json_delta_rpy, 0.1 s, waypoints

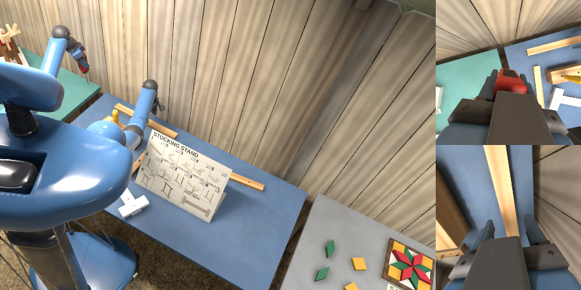R 691 -268 69, 1 0 -100, 90 -43 1, 66. L 782 82 308, 31 -23 -92, -76 -64 -9, 46. Base. Camera -657 -482 1544, 63 -9 -77, 4 -99 15

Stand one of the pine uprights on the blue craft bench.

{"right": {"position": {"x": 0.7, "y": 0.7, "z": 1.1}, "rotation": {"roll": 0.0, "pitch": -0.1, "yaw": 0.0}}, "left": {"position": {"x": 0.0, "y": -0.3, "z": 1.0}, "grip": 0.39}, "base": {"forward": -0.5, "left": 0.1, "turn_left": 0.0}}
